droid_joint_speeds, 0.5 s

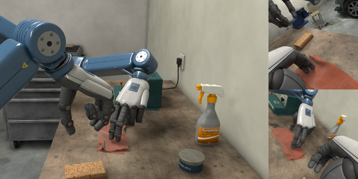R joints 30 36 -18 120 58 -92 8, 651 -197 157, -9 11 -99, 81 59 -1, 51, tips 22 30 176, 34 103 178, 9 102 178, -14 57 93, -30 55 85. L joints 51 16 -40 68 80 -98 -68, 748 61 27, -14 0 -99, 28 96 -4, 124, tips 21 6 177, 33 -139 178, 9 -140 178, -14 -57 94, -30 -55 85. Torso joints 466. Camera 762 -856 469, 3 95 -30, 100 -2 4

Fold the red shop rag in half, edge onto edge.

[0.00, 0.00, 0.00, 0.00, 0.00, 0.00, 0.00, 0.63, 0.000, 0.000, 0.000, 0.000, 0.000, 0.000, 0.000, 0.000, 0.000, 0.000, 0.000, 0.000, 0.000, 0.000, 0.000, 0.00, 0.00, 0.01, 0.03, 0.01, -0.01, 0.02, 0.08, 0.000, 0.000, 0.000, 0.000, 0.000, 0.000, 0.000, 0.000, 0.000, 0.000, 0.000, 0.000, 0.000, 0.000, 0.000, 0.000]
